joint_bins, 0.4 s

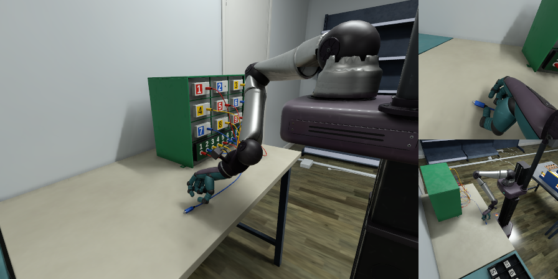R joints 30 98 35 123 -10 -66 -17, 388 184 35, 11 51 -86, 99 -16 3, 12, tips 17 28 106, 17 66 107, 7 43 74, -10 41 66, -21 39 60. Torso joints 867. Base. Camera -9 576 418, 61 -73 -31, -77 -63 -3

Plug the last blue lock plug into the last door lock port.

120 140 128 111 127 129 131 31 128 128 128 128 128 128 128 128 128 128 128 128 128 128 128 128 128 128 128
